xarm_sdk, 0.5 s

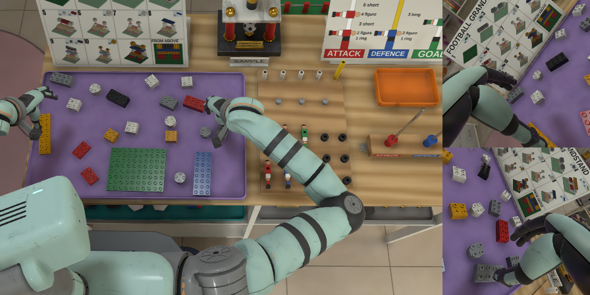R 476 -222 933, 0 0 -100, 83 56 0, 47, tips 13 9 105, 20 69 106, 5 69 105. L 460 209 985, 0 0 -100, -98 20 0, 81, tips 13 10 103, 20 -89 104, 6 -89 105. Base. Camera 19 -237 1949, 35 0 -94, 1 -100 0
right.set_servo_cartesian([476.2, -222.5, 932.7, -180.0, -0.1, 124.1])
right.set_gripper_position(498)
right.move_thumb(12.9, 9.1, 104.6)
right.move_index(19.7, 68.7, 105.5)
right.move_middle(5.5, 69.2, 105.3)
left.set_servo_cartesian([460.1, 208.6, 984.9, 180.0, -0.1, -101.4])
left.set_gripper_position(850)
left.move_thumb(12.7, 10.4, 103.3)
left.move_index(19.8, -89.0, 104.3)
left.move_middle(5.5, -89.5, 105.2)
base.move(0.0, 0.0, 0.0)

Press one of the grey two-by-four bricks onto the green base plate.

right.set_servo_cartesian([490.1, -234.2, 885.2, -180.3, -0.2, 143.9])
right.set_gripper_position(469)
right.move_thumb(12.9, 10.6, 104.2)
right.move_index(19.8, 67.6, 105.1)
right.move_middle(5.4, 68.1, 104.8)
left.move_middle(5.6, -89.5, 105.3)
base.move(0.1, -0.1, 0.0)
